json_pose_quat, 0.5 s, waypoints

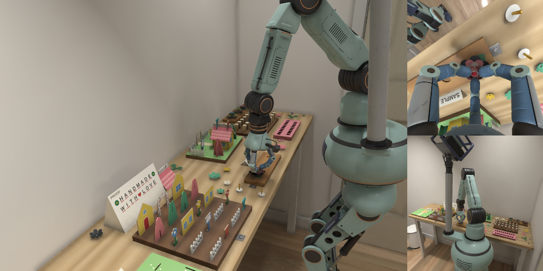R 274 286 46, 0 1 -100, 87 50 1, 16, tips 0 -16 133, 14 8 132, -14 8 132. Base. Camera -26 1256 616, 43 -81 -39, -89 -45 -5
{"arm": {"position": [0.274, 0.286, 0.046], "rotation": [0.000, 0.500, 0.866, 0.004], "gripper": 0.016, "thumb": [0.000, -0.016, 0.133], "index": [0.014, 0.008, 0.132], "middle": [-0.014, 0.008, 0.132]}, "base": [0.000, 0.000, 0.000]}

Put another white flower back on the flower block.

{"arm": {"position": [0.283, 0.317, 0.067], "rotation": [0.003, 0.424, 0.906, 0.003], "gripper": 0.028, "thumb": [0.000, -0.022, 0.133], "index": [0.019, 0.011, 0.132], "middle": [-0.019, 0.011, 0.132]}}
